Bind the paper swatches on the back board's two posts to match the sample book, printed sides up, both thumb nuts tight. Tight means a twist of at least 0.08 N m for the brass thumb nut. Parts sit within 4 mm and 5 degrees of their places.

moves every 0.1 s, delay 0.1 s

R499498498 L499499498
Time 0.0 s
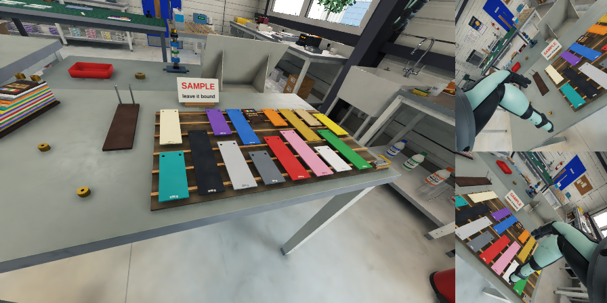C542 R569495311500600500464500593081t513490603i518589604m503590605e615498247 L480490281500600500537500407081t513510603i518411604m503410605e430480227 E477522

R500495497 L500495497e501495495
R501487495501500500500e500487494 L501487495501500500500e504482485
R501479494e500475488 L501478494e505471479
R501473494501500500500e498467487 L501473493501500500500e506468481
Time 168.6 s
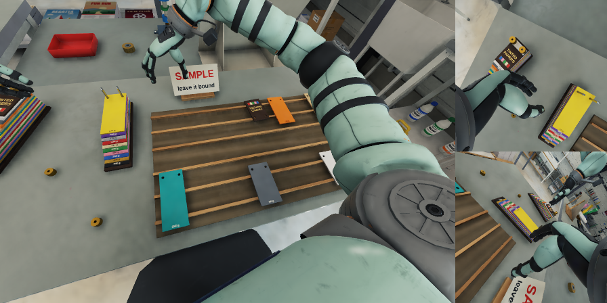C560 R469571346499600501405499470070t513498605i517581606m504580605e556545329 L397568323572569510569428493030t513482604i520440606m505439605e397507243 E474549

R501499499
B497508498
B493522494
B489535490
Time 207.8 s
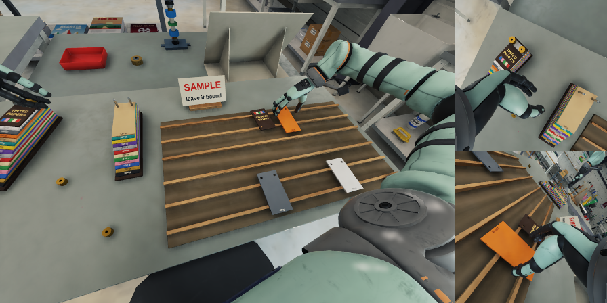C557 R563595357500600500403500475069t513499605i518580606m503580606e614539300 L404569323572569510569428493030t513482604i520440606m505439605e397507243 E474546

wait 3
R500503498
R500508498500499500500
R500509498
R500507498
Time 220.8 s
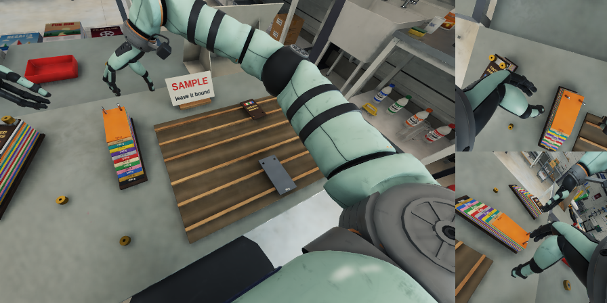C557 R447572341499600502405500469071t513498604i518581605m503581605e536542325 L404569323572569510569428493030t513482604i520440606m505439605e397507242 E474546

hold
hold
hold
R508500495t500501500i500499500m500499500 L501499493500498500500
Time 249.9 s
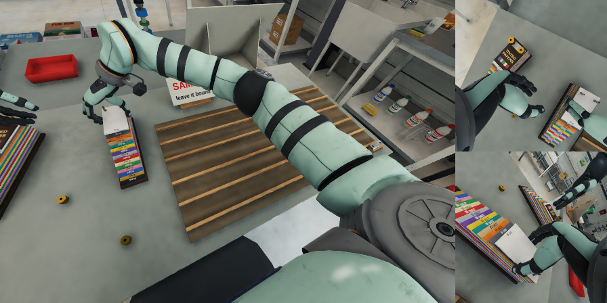C557 R430587329495600507410499456057t515501604i519571605m503571606e522552319 L404569311569569522569428506030t513482604i520440606m505439605e392502229 E474546

R502491499t499495500i500508500m500508499
R503483498500498500500t499498500
R512478494500491500500t499500500i499505500
R523477489500482500500
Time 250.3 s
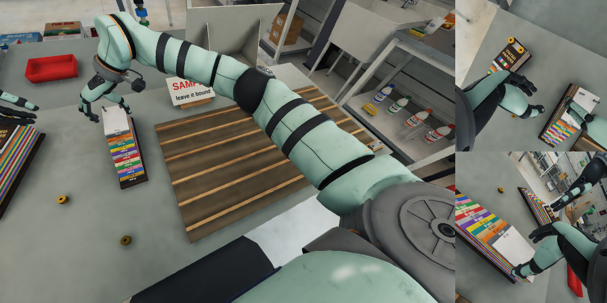C557 R431584329495600507411499455068t514497604i519578605m503578605e522550320 L404569311569569522569428506030t513482604i520440606m505439605e392502229 E474546

R535481485501473500500t499501500
R545487482501465500500
R550493484500462500500
R552497487500463499500
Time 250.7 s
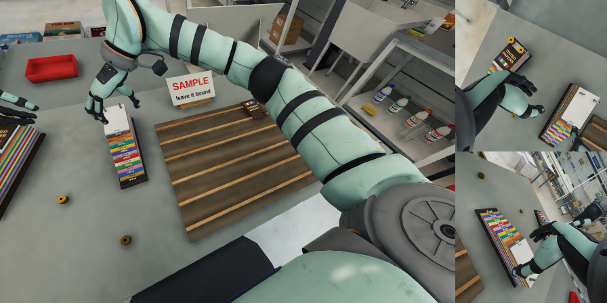C557 R445576323492599507435500424069t513499604i518580605m503580605e531546324 L404569311569569522569428506030t513482604i520440606m505439605e392502229 E474546

R553499491500463499500
R553499496500464499500
R553500499501465498500
R554500502501465498500
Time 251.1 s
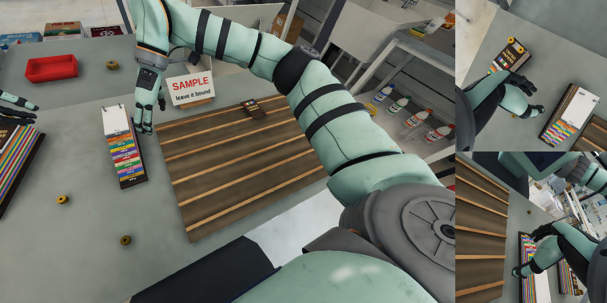C557 R467576320488599503485502401069t513499604i518580605m503580605e543542327 L404569311569569522569428506030t513482604i520440606m505439605e392502229 E474546

R553500506501465498500
R552500510501465497500
R551500514501465497500
R549499518501465498500
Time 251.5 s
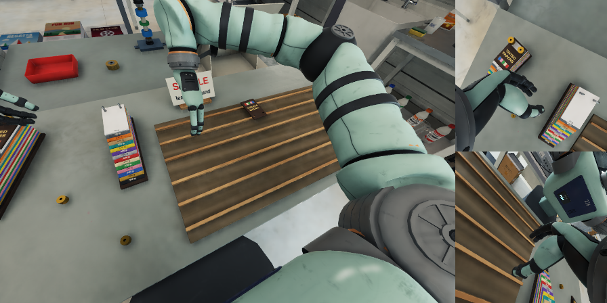C557 R490576323489599500537504407069t513499604i518580605m503580605e554532327 L404569311569569522569428506030t513482604i520440606m505439605e392502229 E474546

R548499522502464498500
R546499525502464498500
R544499528502463497500
R542498531503462497500
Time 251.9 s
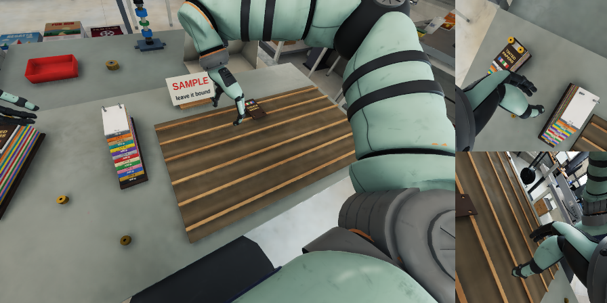C557 R513577334491600496584505446069t513499604i518580605m503580605e563516323 L404569311569569522569428506030t513482604i520440606m505439605e392502229 E474546

R538497533503461497500
R533498535504461497500
R528500536504461498500
R524504536503461497500
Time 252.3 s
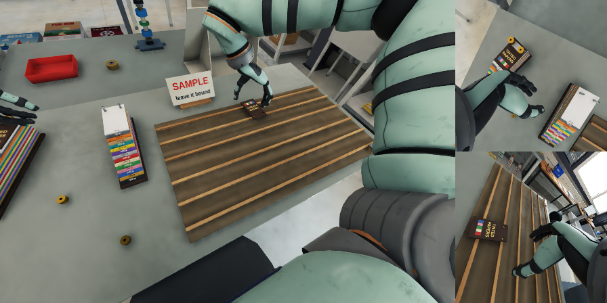C557 R528577350496600497600504502069t513499604i518580605m503580605e571509319 L404569311569569522569428506030t513482604i520440606m505439605e392502229 E474546

R519510532503465497500
R514517526503471498500
R508527515503483499500
R503534504502494500500
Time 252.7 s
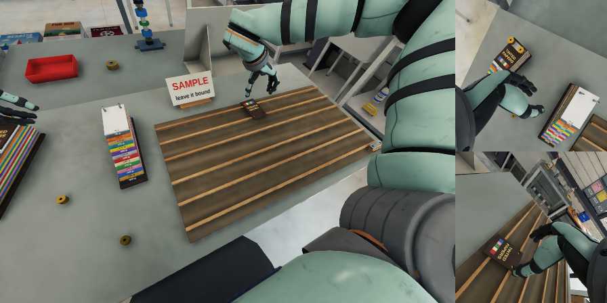C557 R535582362500600499589501545069t513499604i518580605m503580605e576511318 L404569311569569522569428506030t513482604i520440606m505439605e392502229 E474546

R500529500
R500520499
R501510498
hold
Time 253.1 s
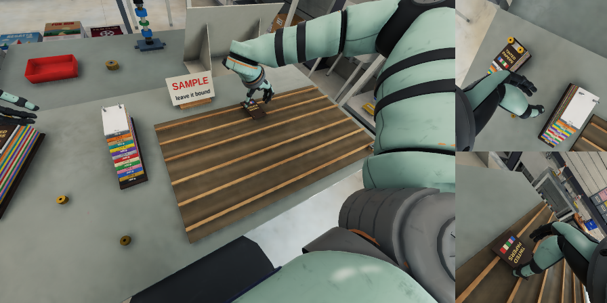C557 R536595363500600500587500550069t513499604i518580605m503580605e575518321 L404569311569569522569428506030t513482604i520440606m505439605e392502229 E474546

hold
hold
hold
hold
R499498500
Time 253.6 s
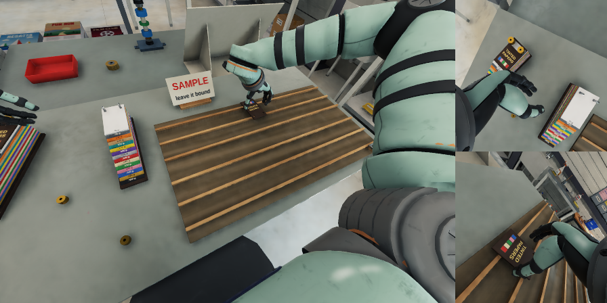C557 R536595363500600500587500550069t513499604i518580605m503580605e575518321 L404569311569569522569428506030t513482604i520440606m505439605e392502229 E474546

hold
R499499499
hold
hold
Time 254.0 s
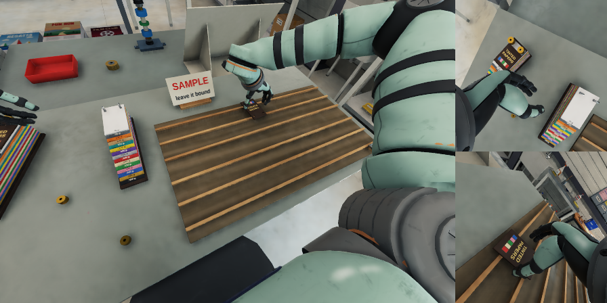C557 R535595363500600500587500550069t513499604i518580605m503580605e575518321 L404569311569569522569428506030t513482604i520440606m505439605e392502229 E474546

R501498499
hold
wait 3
R501503499
R502508499
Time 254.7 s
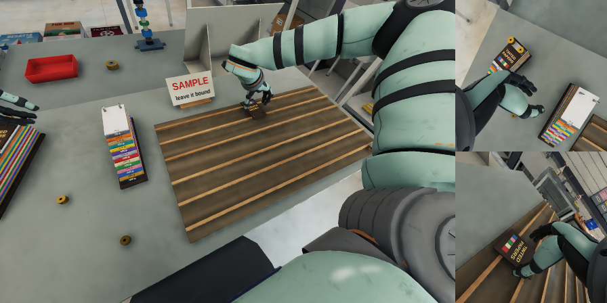C557 R536596363500600500587500550069t513499604i518580605m503580605e575519321 L404569311569569522569428506030t513482604i520440606m505439605e392502229 E474546

R501509499
R501507499
R501503499
R500500498
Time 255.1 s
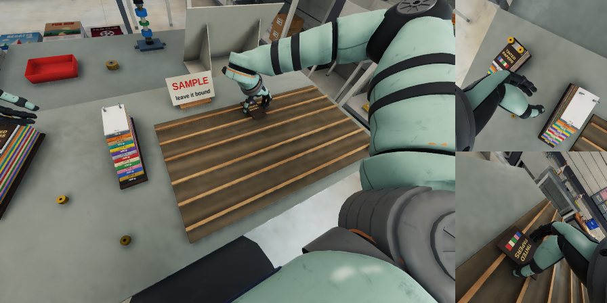C557 R536600363500600500587500550069t513499604i518580605m503580605e574521322 L404569311569569522569428506030t513482604i520440606m505439605e392502229 E474546

hold
hold
Rt501509500i500494500m500494500
Rt502512500i500490500m500491500
Ri500490500m500492500
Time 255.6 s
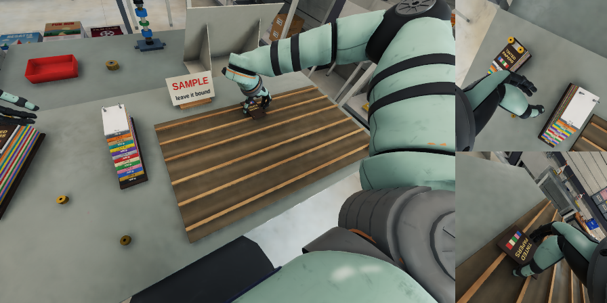C557 R536600363500600500587500550061t513503604i518576605m503577605e574521322 L404569311569569522569428506030t513482604i520440606m505439605e392502229 E474546

Rt501507500i500492500m500493500
Rt501510500i500491500m500492500
Rt501515500i500491500
Rt501516500i501490500
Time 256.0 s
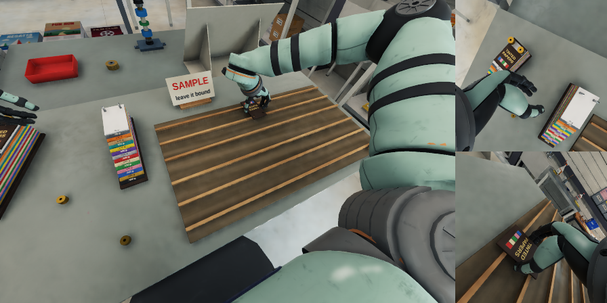C557 R536600363500600500587500550054t515505604i518571605m503571605e574521322 L404569311569569522569428506030t513482604i520440606m505439605e392502229 E474546

Rt500517500
hold
Ri499490499
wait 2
R500492500
R500485499
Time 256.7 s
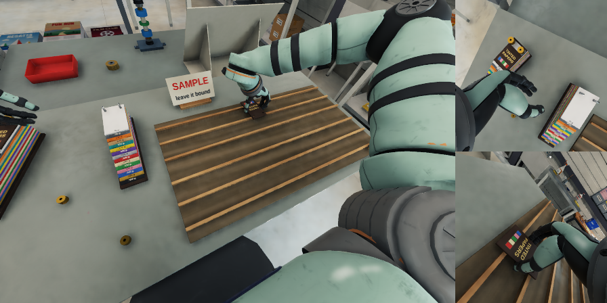C557 R536599363500600500587500550053t515506605i518571605m503571606e575520322 L404569311569569522569428506030t513482604i520440606m505439605e392502229 E474546

R501476499
R501467499
R500463497
R499463495500502500500
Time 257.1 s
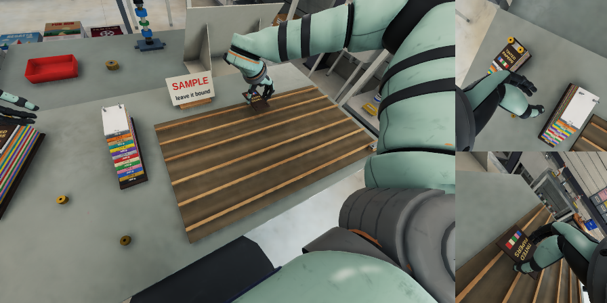C557 R536586363500600500587500550053t515506605i518571605m503571606e577513319 L404569311569569522569428506030t513482604i520440606m505439605e392502229 E474546

R496471490500511500500
R493482485500520499500
R490488480499526499500
R487491477499529500500
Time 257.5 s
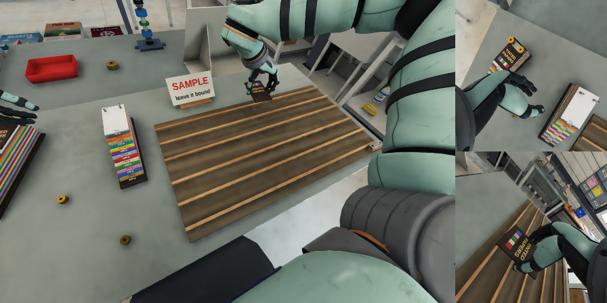C557 R534577358500600501595500530053t515506605i518571605m503571606e574509318 L404569311569569522569428506030t513482604i520440606m505439605e392502229 E474546

R484494474500530500500
R482497473500530500500e481509508
R479498473500530500500
R477500473499530500500
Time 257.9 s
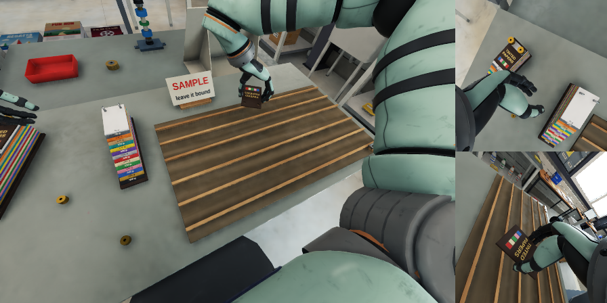C557 R526575347500600501599500485053t515506605i518571605m503571606e567509320 L404569311569569522569428506030t513482604i520440606m505439605e392502229 E474546

R474500474499530500500
R471499475499530500500
R468499476500530500500
R466500477500530500500
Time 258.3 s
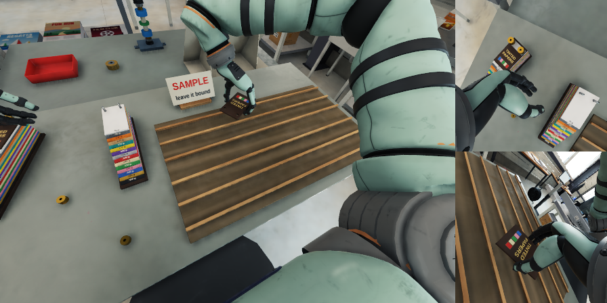C557 R512575335501600501579500438053t515506605i518571605m503571606e558517323 L404569311569569522570428506030t513482604i520440606m505439605e392502229 E474546

R464500478499530501500
R462500480499530501500
R460500483500530501500
R458500485500531501500
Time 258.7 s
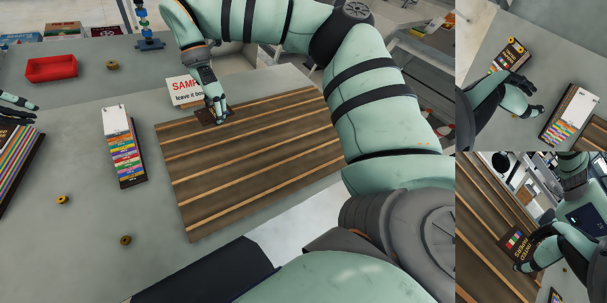C557 R495575327501600500543500410053t515506605i518571605m503571606e551529326 L404569311569569522570428506030t513482604i520440606m505439605e392502229 E474546

R457500487499531501500
R456500489500530501500
R455500493500530501500e475527497
R454500496500531501500
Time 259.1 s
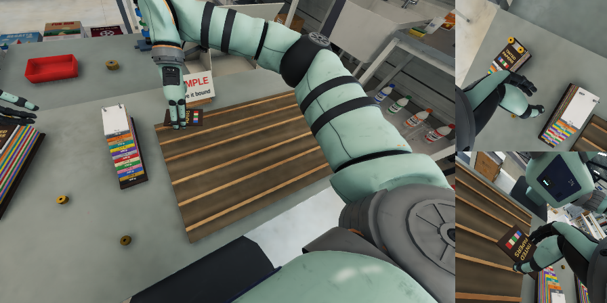C557 R475575322501600500499500400053t515506605i518571605m503571606e541540326 L404569311569569522569428506030t513482604i520440606m505439605e392502229 E474546

R454500498500531501500
R455500501500530502500
R456500504500530502500
R456500507501530501500
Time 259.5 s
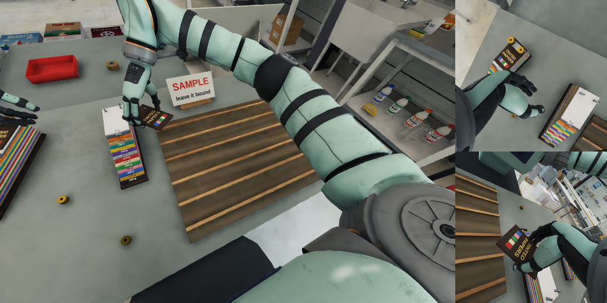C557 R457576323501600499460499408053t515506605i518571605m503571606e532545324 L404569311569569522569428506030t513482604i520440606m505439605e392503229 E474546

R458503510501530501500
R461507511501529502500
R466509512501527502500
R471509512501524501500
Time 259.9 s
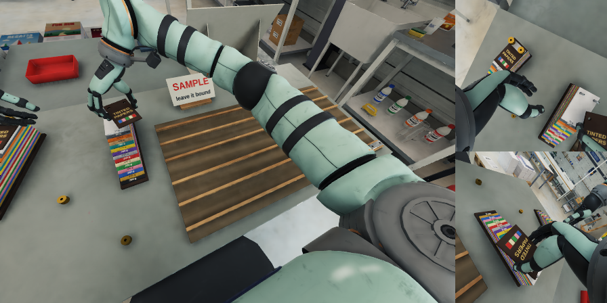C557 R439578327501600499425500434053t515506605i518571605m503571606e522548320 L404569311569569522569428506030t513482604i520440606m505439605e392502229 E474546

R478507509501518501500
R486505506501512501500
R494502503501507501500
R499500501
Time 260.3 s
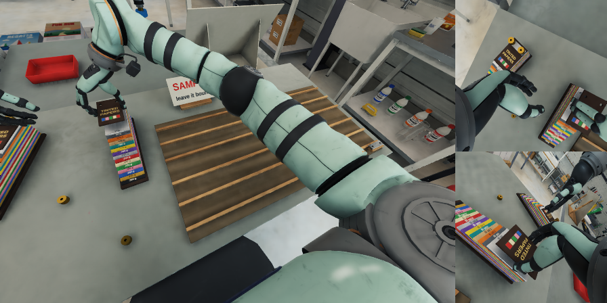C557 R430581331501600499411500454053t515506605i518571605m503571606e515549316 L404569311569569522569428506030t513482604i520440606m505439605e392502229 E474546

hold
hold
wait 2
R503498499
R504498498
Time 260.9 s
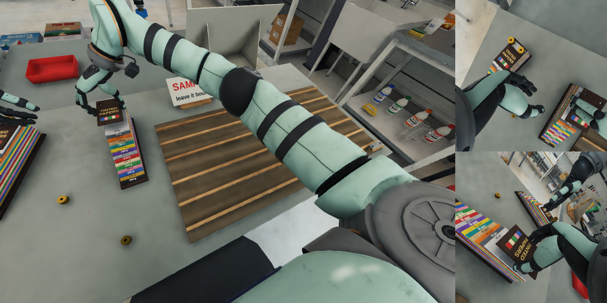C557 R429581331500600500411500455053t515506605i518571605m503571606e515549316 L404569311569569522569428506030t513482604i520440606m505439605e392503229 E474546

hold
R502499499
hold
hold
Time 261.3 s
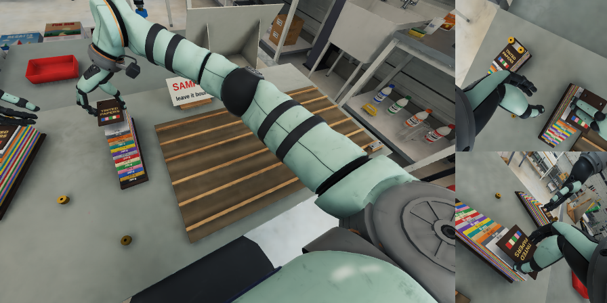C557 R430581331500600500411500455053t515506605i518571605m503571606e516549316 L404569311569569522569428506030t513482604i520440606m505439605e392503229 E474546

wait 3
R502498499
hold
hold
R502500499501500500500
R503502500502500499500
R503503500502500499500
